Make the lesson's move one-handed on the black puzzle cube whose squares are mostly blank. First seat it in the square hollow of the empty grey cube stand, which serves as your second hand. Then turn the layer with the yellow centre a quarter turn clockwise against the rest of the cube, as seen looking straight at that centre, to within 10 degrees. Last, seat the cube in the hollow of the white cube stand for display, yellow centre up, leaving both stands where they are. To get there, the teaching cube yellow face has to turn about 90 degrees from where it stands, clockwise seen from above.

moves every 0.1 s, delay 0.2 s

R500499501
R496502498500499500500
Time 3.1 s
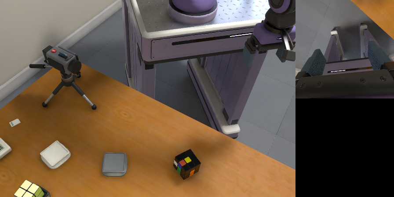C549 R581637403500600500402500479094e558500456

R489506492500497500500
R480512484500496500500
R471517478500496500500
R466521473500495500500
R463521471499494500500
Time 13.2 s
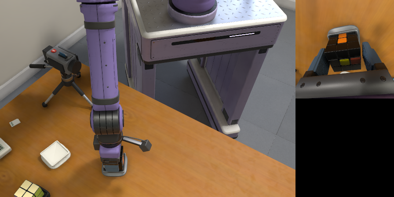C549 R475696358500600500499500400072e478558414

hold
hold
R501499501500500500495
hold
hold
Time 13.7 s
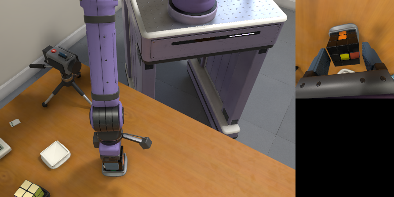C549 R475693358500600500499500400072e478556415

R500499501500500500495
hold
R500499502500500500495
R501498501
R501499501500500500495
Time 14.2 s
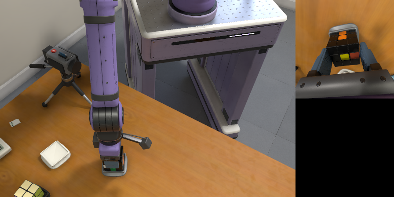C549 R475693358500600500499500400062e478557415

hold
R500500501
hold
hold
R501500501500501500505
R501501501500509500500
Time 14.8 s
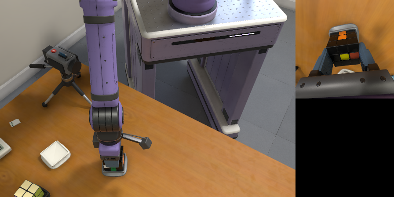C549 R475693358500600500499500400056e478557415

R501500501500520500500
R501500501500530501500
R500500501500537501500
R500500501500539500500
R500500502500539500500
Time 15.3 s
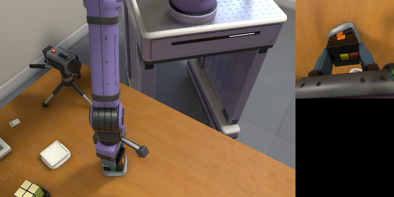C549 R475693358500600500466500406056e481556413

R501500501500539501500
R501500501500540501500
R501500501500539500500
R500500501500539500500
R500500501500535501500
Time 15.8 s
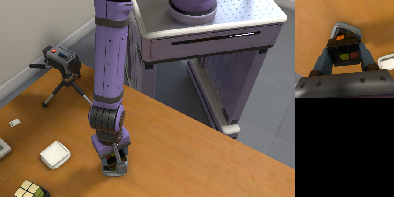C549 R475693358500600500412500453056e490554409

R501500501500529501500
R501500501500517500500
R501500501500506500500
hold
hold
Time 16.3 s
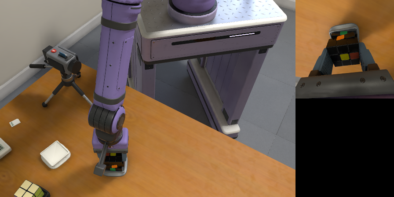C549 R475693358500600500400500500056e496553406

hold
R501500501500495500500
R501500501500485500500
R501501501500474500500
R500501502500466500500
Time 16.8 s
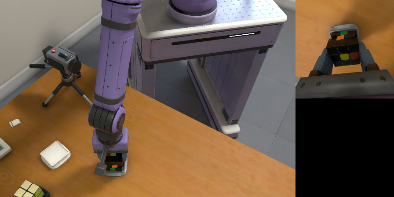C549 R475693358500600500400500495056e496553406

R500500502500463500500
R500500501500461500500
R501501501500461500500
R501501501500466500500
R501500501500473500500
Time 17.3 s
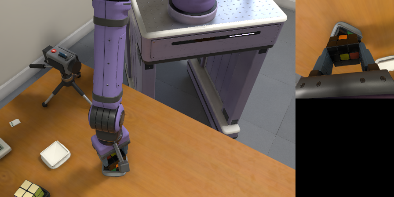C549 R475693358500600500424500435056e488554409

R501500501500484500500
hold
hold
hold
hold
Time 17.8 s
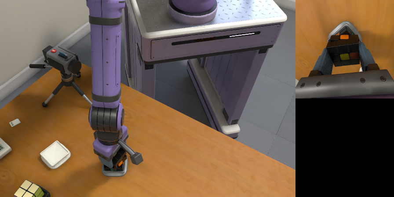C549 R475693358500600500449500414056e484555412

R501500501500509500500
R501500501500520500500
R501500501500530501500
R501500501500537501500
R501500501500539500500
R500500501500540500500
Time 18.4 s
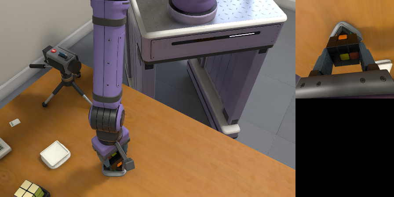C549 R475693358500600500423500436056e487554410

R500500501500539501500
R500500501500539501500
R501500501500540500500
R501500501500540500500
R501500501500540501500
